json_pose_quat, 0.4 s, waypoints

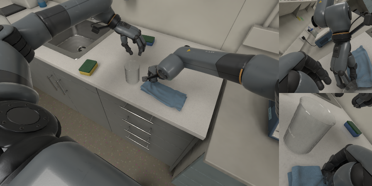R 568 221 18, 1 1 -100, 75 67 1, 0, tips 20 63 113, 26 71 127, 6 76 125, -14 43 56. L 590 334 149, 7 -23 -97, -25 94 -24, 27, tips 17 -25 124, 26 -69 125, 6 -69 125, -13 -40 66. Camera 114 37 555, 54 31 -79, 50 -87 0
{"right": {"position": [0.568, 0.221, 0.018], "rotation": [0.005, 0.409, 0.913, 0.006], "gripper": 0.000, "thumb": [0.020, 0.063, 0.113], "index": [0.026, 0.071, 0.127], "middle": [0.006, 0.076, 0.125], "ring": [-0.014, 0.043, 0.056]}, "left": {"position": [0.590, 0.334, 0.149], "rotation": [0.018, -0.128, 0.984, -0.120], "gripper": 0.027, "thumb": [0.017, -0.025, 0.124], "index": [0.026, -0.069, 0.125], "middle": [0.006, -0.069, 0.125], "ring": [-0.013, -0.040, 0.066]}}

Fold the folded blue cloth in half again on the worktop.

{"right": {"position": [0.568, 0.220, 0.013], "rotation": [0.004, 0.409, 0.913, 0.000], "thumb": [0.020, 0.066, 0.111], "index": [0.027, 0.079, 0.125], "middle": [0.006, 0.083, 0.124], "ring": [-0.013, 0.041, 0.058]}, "left": {"position": [0.590, 0.335, 0.149], "rotation": [0.017, -0.129, 0.984, -0.120], "gripper": 0.028, "thumb": [0.017, -0.024, 0.124], "index": [0.025, -0.069, 0.125]}}
